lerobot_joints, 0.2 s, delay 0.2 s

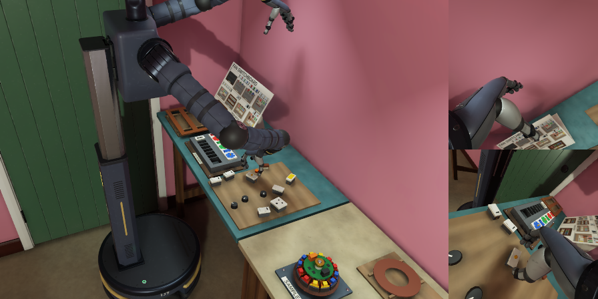R joints 41 53 -71 79 106 -69 -105, 413 -284 870, 0 0 -100, -42 91 0, 54, tips 15 12 124, 24 81 125, 6 81 125, -10 40 66, -21 39 60. L joints 103 1 -69 68 60 -98 61, 607 -65 1372, 0 0 -100, -100 0 0, 96, tips 15 12 123, 21 -106 124, 4 -106 125, -13 -107 122, -28 -104 102. Torso joints 860. Base. Camera -242 -1384 1853, 35 74 -57, 91 -41 3
{"right_j1.pos": 41.4, "right_j2.pos": 53.4, "right_j3.pos": -70.9, "right_j4.pos": 79.0, "right_j5.pos": 105.9, "right_j6.pos": -69.0, "right_j7.pos": -105.1, "right_grip.pos": 56, "right_thumb_x.pos": 14.7, "right_thumb_y.pos": 12.3, "right_thumb_z.pos": 124.3, "right_index_x.pos": 23.6, "right_index_y.pos": 81.2, "right_index_z.pos": 125.3, "right_middle_x.pos": 6.4, "right_middle_y.pos": 81.3, "right_middle_z.pos": 125.3, "right_ring_x.pos": -10.0, "right_ring_y.pos": 40.3, "right_ring_z.pos": 66.3, "right_little_x.pos": -21.3, "right_little_y.pos": 39.3, "right_little_z.pos": 59.9, "left_j1.pos": 102.7, "left_j2.pos": 0.8, "left_j3.pos": -69.3, "left_j4.pos": 68.3, "left_j5.pos": 59.7, "left_j6.pos": -98.2, "left_j7.pos": 60.8, "left_grip.pos": 100, "left_thumb_x.pos": 15.1, "left_thumb_y.pos": 12.0, "left_thumb_z.pos": 123.1, "left_index_x.pos": 21.1, "left_index_y.pos": -105.7, "left_index_z.pos": 124.2, "left_middle_x.pos": 4.0, "left_middle_y.pos": -106.2, "left_middle_z.pos": 125.3, "left_ring_x.pos": -12.5, "left_ring_y.pos": -106.9, "left_ring_z.pos": 121.5, "left_little_x.pos": -28.1, "left_little_y.pos": -104.4, "left_little_z.pos": 102.2, "t1.pos": 860.0, "forward.pos": 0.0, "left.pos": 0.0, "turn_left.pos": 0.0}

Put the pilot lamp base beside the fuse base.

{"right_j1.pos": 40.2, "right_j2.pos": 50.2, "right_j3.pos": -73.0, "right_j4.pos": 73.1, "right_j5.pos": 106.5, "right_j6.pos": -66.6, "right_j7.pos": -109.3, "right_grip.pos": 56, "right_thumb_x.pos": 15.0, "right_thumb_y.pos": 11.7, "right_thumb_z.pos": 124.4, "right_index_x.pos": 23.8, "right_index_y.pos": 82.0, "right_index_z.pos": 125.3, "right_middle_x.pos": 6.3, "right_middle_y.pos": 81.2, "right_middle_z.pos": 125.3, "right_ring_x.pos": -10.0, "right_ring_y.pos": 40.3, "right_ring_z.pos": 66.3, "right_little_x.pos": -21.0, "right_little_y.pos": 39.4, "right_little_z.pos": 60.1, "left_j1.pos": 102.7, "left_j2.pos": 0.8, "left_j3.pos": -69.3, "left_j4.pos": 68.4, "left_j5.pos": 59.7, "left_j6.pos": -98.2, "left_j7.pos": 60.9, "left_grip.pos": 100, "left_thumb_x.pos": 15.1, "left_thumb_y.pos": 12.0, "left_thumb_z.pos": 123.1, "left_index_x.pos": 21.1, "left_index_y.pos": -105.7, "left_index_z.pos": 124.2, "left_middle_x.pos": 4.0, "left_middle_y.pos": -106.2, "left_middle_z.pos": 125.3, "left_ring_x.pos": -12.5, "left_ring_y.pos": -106.9, "left_ring_z.pos": 121.5, "left_little_x.pos": -28.1, "left_little_y.pos": -104.4, "left_little_z.pos": 102.2, "t1.pos": 860.1, "forward.pos": 0.0, "left.pos": 0.0, "turn_left.pos": 0.0}
